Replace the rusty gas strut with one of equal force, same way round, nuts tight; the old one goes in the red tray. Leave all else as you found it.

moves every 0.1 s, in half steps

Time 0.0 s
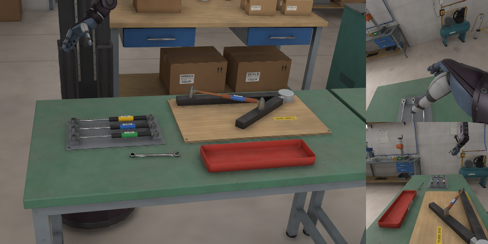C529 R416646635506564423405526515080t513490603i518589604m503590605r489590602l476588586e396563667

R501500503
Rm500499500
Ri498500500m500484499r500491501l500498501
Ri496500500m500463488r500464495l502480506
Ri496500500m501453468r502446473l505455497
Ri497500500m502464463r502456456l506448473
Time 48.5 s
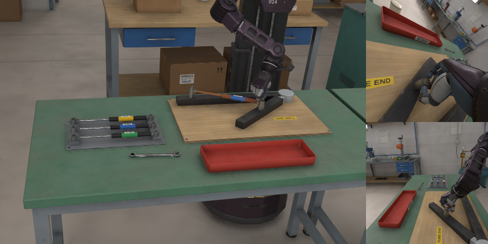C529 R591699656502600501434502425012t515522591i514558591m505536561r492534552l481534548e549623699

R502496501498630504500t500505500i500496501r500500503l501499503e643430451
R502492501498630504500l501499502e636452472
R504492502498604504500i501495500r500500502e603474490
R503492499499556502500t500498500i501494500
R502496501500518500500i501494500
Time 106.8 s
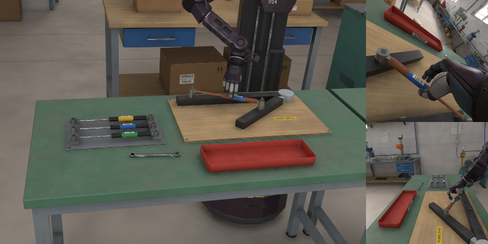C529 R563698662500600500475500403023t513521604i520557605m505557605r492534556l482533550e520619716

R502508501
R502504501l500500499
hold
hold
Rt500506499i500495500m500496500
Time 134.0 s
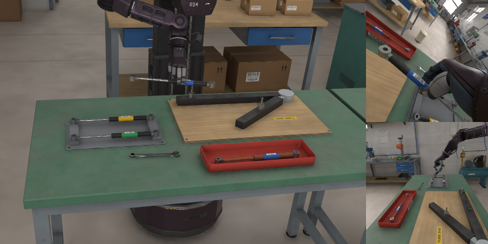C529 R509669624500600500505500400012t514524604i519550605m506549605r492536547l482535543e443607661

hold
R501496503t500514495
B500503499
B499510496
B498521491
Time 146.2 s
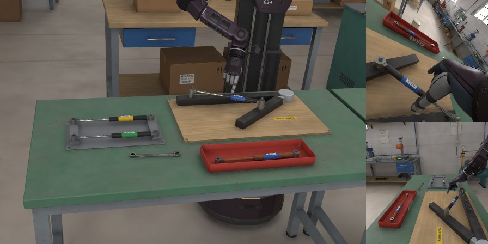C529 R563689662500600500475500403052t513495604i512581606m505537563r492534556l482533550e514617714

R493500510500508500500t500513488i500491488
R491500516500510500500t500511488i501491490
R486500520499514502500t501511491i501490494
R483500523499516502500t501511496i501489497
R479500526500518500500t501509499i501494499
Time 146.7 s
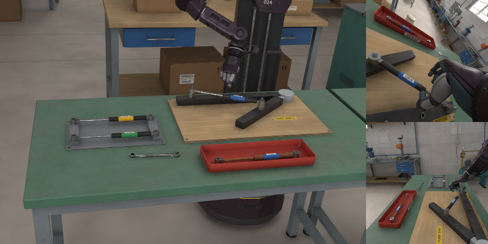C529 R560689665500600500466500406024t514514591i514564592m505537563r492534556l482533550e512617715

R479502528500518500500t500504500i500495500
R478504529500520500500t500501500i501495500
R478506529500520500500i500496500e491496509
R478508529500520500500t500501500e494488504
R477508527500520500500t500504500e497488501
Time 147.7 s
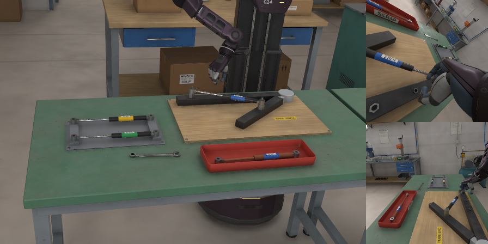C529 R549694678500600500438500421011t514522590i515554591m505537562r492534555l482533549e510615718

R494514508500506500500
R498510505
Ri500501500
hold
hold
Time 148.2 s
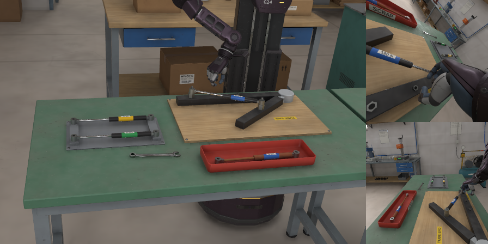C529 R548696679501600500436500423012t514522590i514557591m505537562r492534555l482533550e510616718

R502516501
R502532501
R504542502
R504540502
R501536503
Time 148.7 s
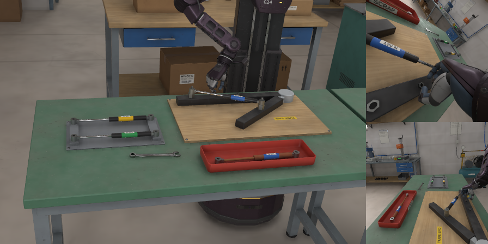C529 R548704679500600500436500423012t514522590i514557591m505537562r492534556l482533550e512620717

R501530503
R502522501
R502516501
R502508501
hold
hold
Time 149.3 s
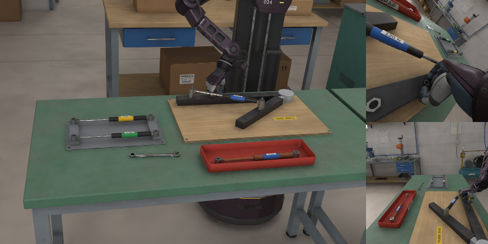C529 R548709679500600500436500423012t514522590i514557591m505537562r492534556l482533550e513623716

Rt500505500i500496501
hold
Ri500496501
Rt501502500i501496500
Ri501496500
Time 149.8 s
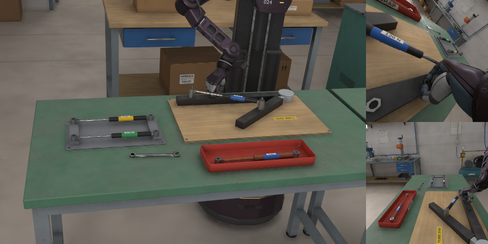C529 R548709679500600500436500423005t514527590i515552591m505537562r492534556l482533550e513623716

Rt500496500i500496500
Rt500500499i500498499
Rt500504498i500496498m500500498r500500498l500500498
Rt501509497i501493497m500500497l501500498
Rr500500497
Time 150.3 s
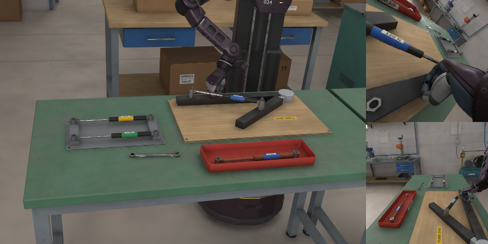C529 R548709679500600500436500423003t515527590i515549591m505537560r492534554l482533548e514623716

Ri501493497m500500497l501501498
Rt501508497r500500498
Ri502492497m500500497r500500498l500500498
Rr500500498l500500498
hold
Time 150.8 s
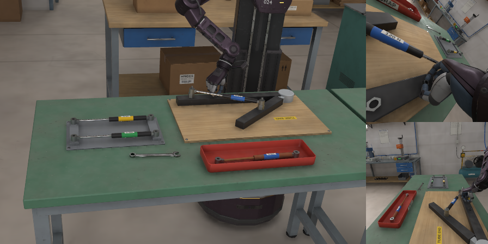C529 R548709679500600500436500423003t515527590i517548591m505537556r492534551l482533546e513623716

R502498501i500492496m500500498r500500498l500500498
R502486501
R502466501
R500440500499498502500m500501498r500501498l500501499
R494426499499494502500
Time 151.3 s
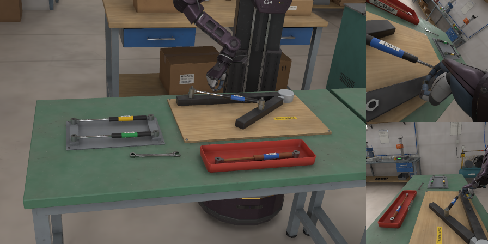C529 R548700679500600500437500422003t515527590i515549591m505537554r492534548l482534544e511620717

R470426493500476500500
R440440486500456500500
R419466481500438500500
R411488479500432500500r499501499l500501499
R419500481500438500500
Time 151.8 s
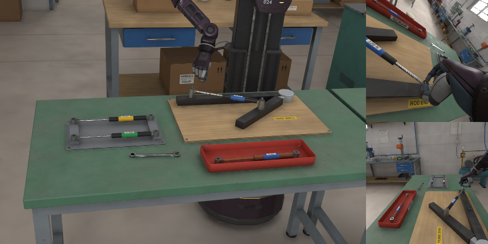C529 R531691675500600500475500403003t515527590i515549591m505538553r492535547l482535543e498609735

R433502483500448500500e478496558
R451500487500460500500
R467500491499474502500
R483498494497486501500
hold
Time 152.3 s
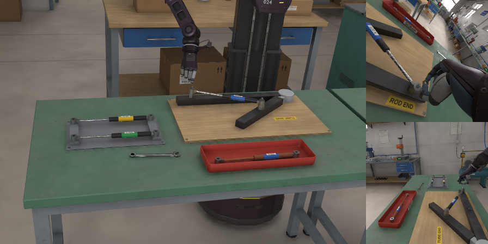C529 R521691672500600499500499400003t515527590i515549591m505538553r491536547l482535542e495608743

hold
hold
hold
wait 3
R504514502
R506524501
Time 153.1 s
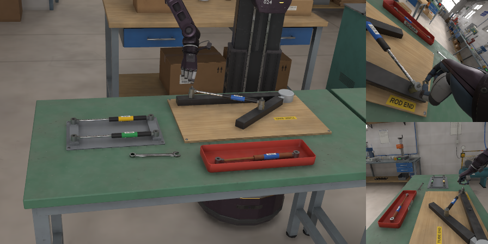C529 R521693672500600499501499400003t515527590i515549591m505538553r491536547l482535542e495608743

R504526500
R502520501502500501500
hold
R501504503
hold
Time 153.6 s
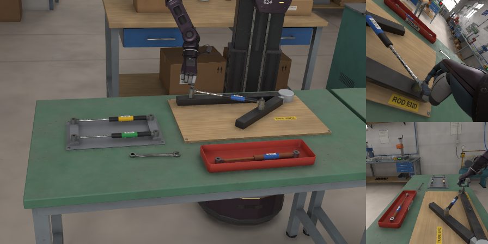C529 R521696672500600500501500400003t515527590i515549591m505538553r491536547l482535542e496609741

R500502500
R501502498
R503502499
R504500500
R505502502
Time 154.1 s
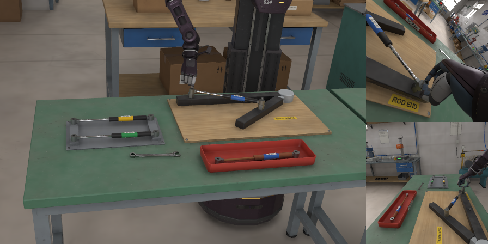C529 R521697672500600500501500400003t515527590i515549591m505538553r491536547l482535542e496610740

hold
R501502503
R502504501
R502504501500508500500
R503504503500550500500
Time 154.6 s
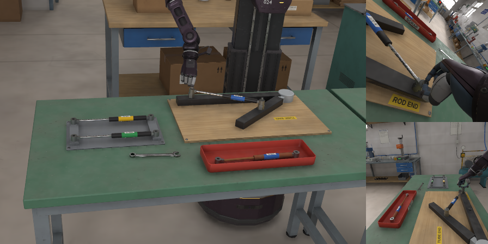C529 R521698672500600500496500400003t515527590i515549591m505538553r491536547l482535542e496610740

R503502503500596500500
R503502503500624500500
R503502503500628500500
R505502504499622502500e541522429
R507502503499616502500e551504416
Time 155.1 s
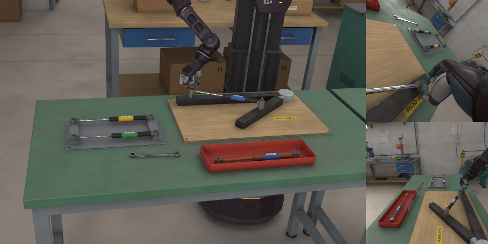C529 R521698673501600500414500450003t515528590i515549591m505538553r491536547l482535542e502616729

R507502503502616501500e567472396
R505500502502624501500t500507498i502491495r500501500e580454391
R504496500501630503500e582460406
R504496500501632503500e578476426
R505496498501600503500
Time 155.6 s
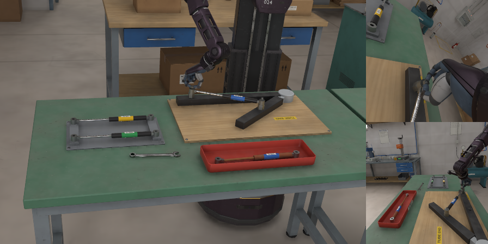C529 R522698673500600500413500550002t513528590i516548591m505538553r491536547l482535542e520609707

R505496498499552502500e528502477
hold
hold
Rt503507497
R503496499500494500500t501503499i500496498
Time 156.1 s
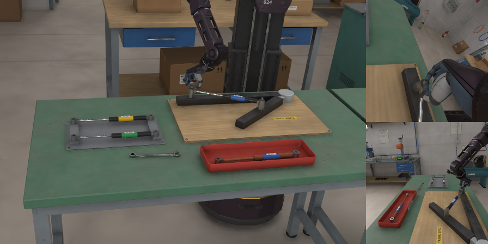C529 R522698673500600500421500561002t513528590i516548591m505538553r491536547l482535542e523609704

R503496499500482500500t500499500i500499500
R500496500500442500500t500497500i500502500
R500496500500402500500t499495501i500504499
R499498502500378500500t500493501i499507499m500499503r500499502l500499502
R500500504501374498500t501496500i499507500m500499506r500498503l500499503e436494559
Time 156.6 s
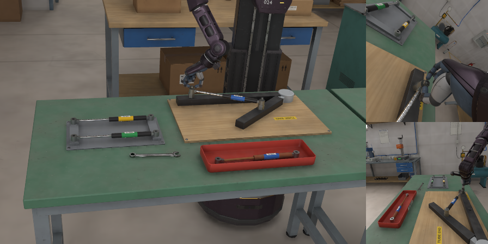C529 R522698673500600500400500497011t513522591i515555591m505537554r491536548l481535543e518605707

R501500503501372498500i499504500m500499506r500498506l501498505e415520591
R500500500500376500500m500500505r500500504l500499503e412540612
R498498499497374501500t501501500m500500504r500500502e421536620
R496498498497372501500t501505500i500496501m500500503r500500503l500499503e439522611
R496496498498372499500r500499503
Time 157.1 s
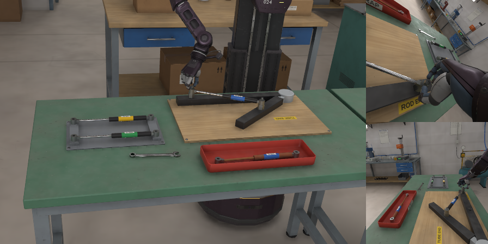C529 R522698673500600501457501410009t514524591i515556592m505536562r492534554l481533548e500611732

R496496498498382499500i500495500e471494564
R497498497498422499500i500495500l501500501
R497498497496466498500t500501500i501495500
R499498497498494499500t500501500i501496500
Rt500499499i500499499
Rt500502498i500497497m500500499r500500499l500501499
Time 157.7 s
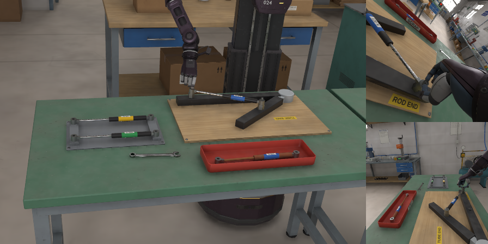C529 R521698672500600500501500400004t515526591i515550592m505536562r492534555l482532550e496610740

R501500503500528500500t501506497i501494496m500500497r500500497l500500498
R501500503502574501500t500507497i501493497l501500498
R501500503500612500500t501508497i502492497m500500497l501500498
R503500503500628500500m500500497r500500498l501500498
R503500503499626502500r500500498l500500498
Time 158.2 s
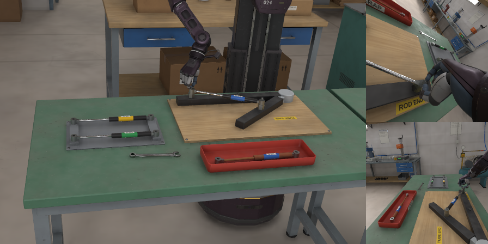C529 R521698673501600500441500419003t515527590i516549592m505536558r492534552l483533547e499614734

R505500502499614502500m500500497r500500498l500500498e546524428
R508502501502606501500i500492496r500500498l500500498e552496418
R508502501503612499500e568462399
R504500500502622501500m500500498r500501498l500501498e580452396
R503496499500630504500e583464410
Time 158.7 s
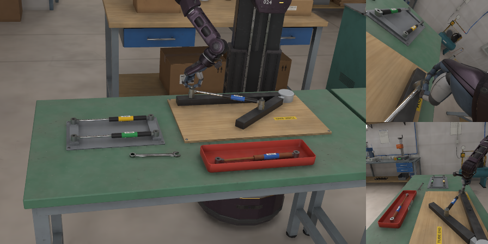C529 R522698673501600500400501504002t515528589i516548591m505536555r492534549l482533545e514611713

R504496500501626503500t501506498i501493497e572482434
R504496500499582502500t501502499i501497499m500500501r500499500l500500501
R503496499500524500500t500499500i500501500r500499501
R500498500500456500500t500497500i500503499
R498498499500408500500t500495500i499505499l500499500e478472514
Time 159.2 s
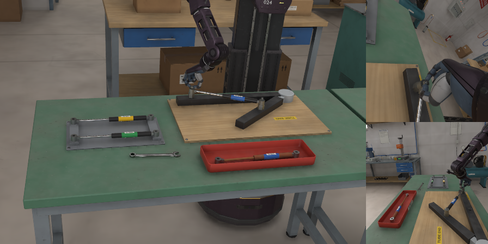C529 R522698673500600500413500549004t514526590i516550592m505536555r492533549l482534545e522608705

R499498502500380500500t500493501i499508499m500500503r500500503l501499502e459470532
R500498504501374498500t500497501i499505500m500500505l501499502e437492557
R501500503501372498500m500500505l501499502e420520584
R500500500498374499500m500500504r500500502l500500503e414536608
R498498499498374499500e419534621
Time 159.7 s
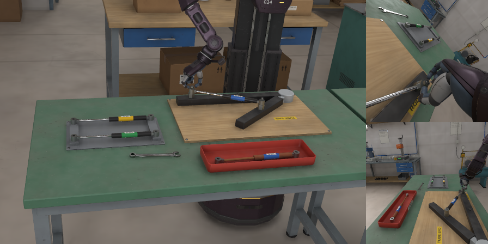C529 R522698673501600501415501447012t514522591i514557591m505536560r492533552l482532547e507608720

R498498499498374499500t500505500i500496500m500500502r500501503l500501503e436522612
R496496498497374501500i500495500e455508594
R497498497497378501500
R496498498497416501500i501495500
R499498497498464499500t501501500i501495500
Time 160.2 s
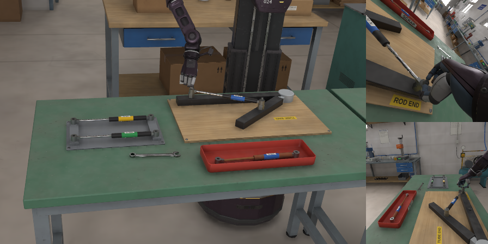C529 R521698673499600500498500400005t514526591i515552591m505536562r492534555l482533550e496610739

Rt500502500
Rt500498500i500499500
Rt500502498i500498498m500500499r500500499l500500499
Rt501506497i501495497m500500497r500500497l500500498
R500500500500500500500t501508496i501492495
Rt501506497i501493496m500500497l501500498
R499498502t501507497i502491496m500500497r500500498l501500498
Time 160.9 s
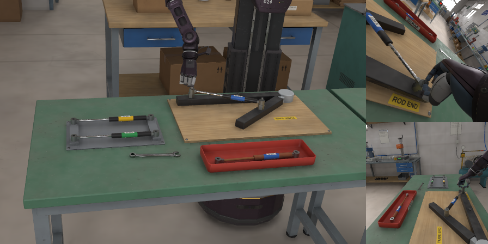C529 R521698672500600500501500400003t515527590i515549591m505536559r492534553l482533548e496609740

Rr500500498
Rm500500497r500500498l500500498
Rt500508497r500500498l500500498
R502500501
R502500501500522500500m500500498r500500498l500500498
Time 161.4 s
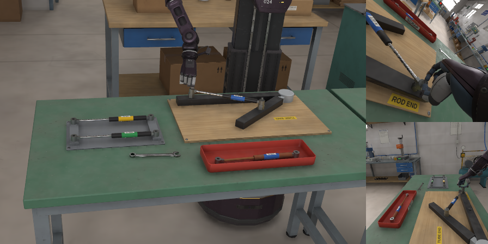C529 R521698672500600500501500400002t515527590i517548592m505536555r492534550l483533545e496609740

R503502503500568500500
R503502503500608500500
R503500503500628500500m500501499r499501499l500501499
R505500504500624500500
R505500502499614502500
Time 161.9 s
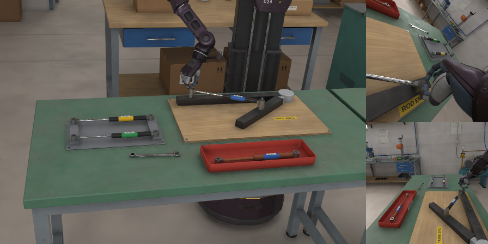C529 R521698673501600500427501432003t514527590i517548592m505537553r492535548l482534543e501615731

R506502501500604500500e548506423
R508502501500606500500t502508496m500501499r500501499l500501499e562466403
R506500501502618501500e580450391
R503496499501628503500e582460407
R503496497501630503500t502507497i500493496e573482432
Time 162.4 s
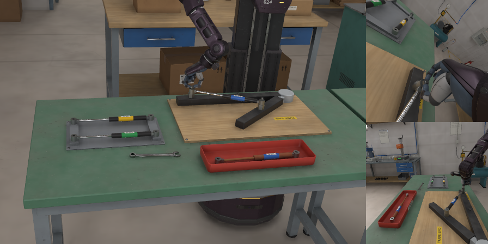C529 R522698673500600500403500522003t514527590i517548591m505538552r491536547l482535543e517610709

R503496497499592502500t501503499i500497498e549490459
R503496499500536500500t500499500i500501500
R500496500500468500500t500497500i500502500
R498496499500414500500t500495501i500504500
R499498502500384500500t500494501i499508500m500499503r500500501l500499503
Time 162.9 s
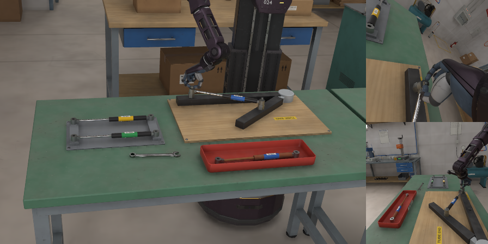C529 R522698673500600500406500535007t513524590i516550592m505538552r491536547l482535543e521607706

R501500503501374498500m500498506r500498505e441492552
R501500503501374498500t501499500i499504500m500498506r500500504l501498505e422514579
R500500500499374497500t501501500i499501500m500499506r500499503l500500503e413532605
R501498498498374499500m500500504r500500502l500500502e418536619
R496496498497374501500t500503500i499497500m500501503r500499504l500499503e432524616
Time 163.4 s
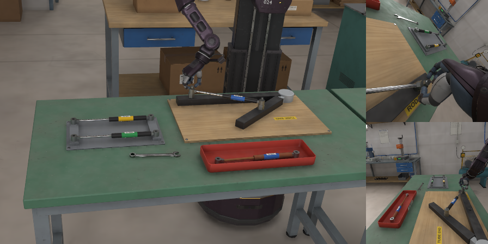C529 R522698673501600501425502434012t514521591i515557592m505536561r492534552l482534547e504609725

R496496498497374501500t500505500i500495500e449512602
R496498498498374499500i500495500m500500501
R497498497498408499500i500495500
R497498497496454498500t500502500i500495500
R499498497498488499500i500499500
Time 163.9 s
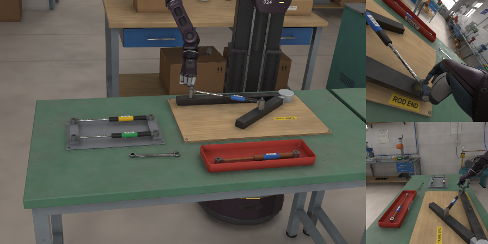C529 R521698672500600500501500400004t514526591i515550592m505536562r492534555l482532550e496610740

Rt500499499i500499499
Rt501501498i501496498
R502500501500516500500t501505497i502493496m500500497r500500498l501501498
R503500503500560500500t501507497i502491496
R503500503500604500500r500500497
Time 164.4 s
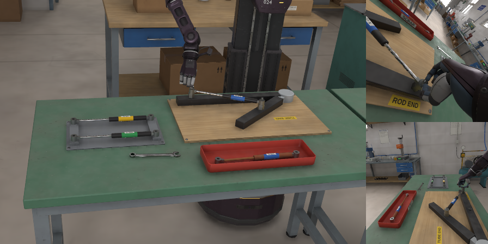C529 R521698672500600500486500401003t515527589i516549591m506536560r492534554l482533549e497611739

R505500504500626500500t501507498i501491496m500500497l501500498
R505500502500628500500r500500498
R505500502500616500500t501507497m500500497r500500498l500500498
R506500501500606500500m500500497r500500498l500500498e546510427
R508502501502606501500e561474405
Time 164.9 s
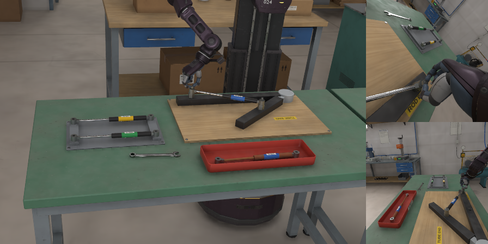C529 R521698673501600500409501459003t514527590i516548592m506536556r492534551l482533546e505616725

R506500501501616503500m500500498r500500498l500500498e578452391
R505498498501626503500e581458405
R503496497501630503500e579474424
R503496497501604503500t501504499i500496498
R503496497499548502500t501500500i500500499r500500501l500500501e528496477
